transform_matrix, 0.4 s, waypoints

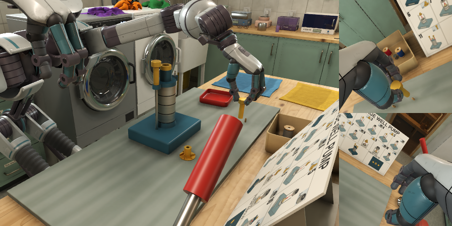R 627 -511 1219, 1 0 -100, 97 -24 1, 48, tips 22 24 153, 34 93 155, 9 92 154. L 917 -37 1034, 2 0 -100, -99 15 -2, 17, tips 22 -40 153, 34 -77 154, 8 -77 154. Camera 988 -890 1374, -32 84 -44, 93 36 1
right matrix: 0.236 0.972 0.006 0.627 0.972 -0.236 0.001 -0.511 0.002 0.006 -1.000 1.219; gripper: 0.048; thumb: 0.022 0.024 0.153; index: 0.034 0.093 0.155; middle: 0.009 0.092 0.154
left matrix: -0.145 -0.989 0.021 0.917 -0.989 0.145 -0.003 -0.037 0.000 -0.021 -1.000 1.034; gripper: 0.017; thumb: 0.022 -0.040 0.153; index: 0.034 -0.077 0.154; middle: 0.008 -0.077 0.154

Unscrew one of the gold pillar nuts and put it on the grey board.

right matrix: 0.236 0.972 0.007 0.626 0.972 -0.236 0.001 -0.512 0.002 0.006 -1.000 1.219; thumb: 0.022 0.023 0.153; index: 0.034 0.092 0.155; middle: 0.009 0.092 0.155
left matrix: -0.154 -0.988 0.012 0.915 -0.988 0.154 -0.002 -0.038 0.000 -0.012 -1.000 1.002; gripper: 0.002; thumb: 0.023 -0.063 0.145; index: 0.032 -0.064 0.150; middle: 0.008 -0.065 0.149
